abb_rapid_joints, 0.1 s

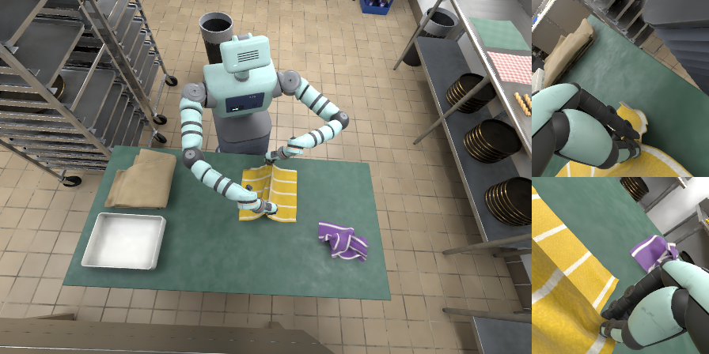R joints 91 33 -67 58 122 -67 -17, 642 -12 95, 1 1 -100, 30 95 1, 0, tips 12 30 104, 18 40 105, 4 39 106. L joints 73 57 -57 118 125 -76 -16, 393 66 95, 0 0 -100, 31 95 0, 0, tips 13 -32 105, 19 -42 105, 3 -40 105. Torso joints 184. Base. Camera 930 -180 1147, -40 17 -90, 27 96 7
T_ROB_R: MoveAbsJ [90.8,32.9,-67.5,57.8,122.3,-67.4,-17.2], vmax, fine, tool0;
T_ROB_R: g_MoveTo 0.0;
T_ROB_R: Set_thumb [12.4,30.2,104.5];
T_ROB_R: Set_index [18.2,39.7,104.7];
T_ROB_R: Set_middle [4.1,38.7,105.8];
T_ROB_L: MoveAbsJ [73.1,57.1,-57.4,118.4,124.5,-76.4,-15.8], vmax, fine, tool0;
T_ROB_L: g_MoveTo 0.0;
T_ROB_L: Set_thumb [13.0,-32.0,104.8];
T_ROB_L: Set_index [19.4,-41.9,105.3];
T_ROB_L: Set_middle [2.7,-39.9,105.2];
Set_torso [184.2];
Set_base [0.0,0.0,0.0];

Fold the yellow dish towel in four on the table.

T_ROB_R: MoveAbsJ [92.5,33.5,-67.0,58.3,123.3,-69.4,-15.6], vmax, fine, tool0;
T_ROB_R: Set_thumb [14.5,50.8,96.3];
T_ROB_R: Set_index [15.8,27.8,99.0];
T_ROB_R: Set_middle [4.3,31.3,101.7];
T_ROB_L: MoveAbsJ [75.3,58.3,-56.6,119.0,127.0,-77.2,-14.2], vmax, fine, tool0;
T_ROB_L: Set_thumb [14.9,-53.5,96.0];
T_ROB_L: Set_index [15.7,-27.5,98.2];
T_ROB_L: Set_middle [3.6,-34.2,101.9];
Set_base [0.1,0.0,0.0];
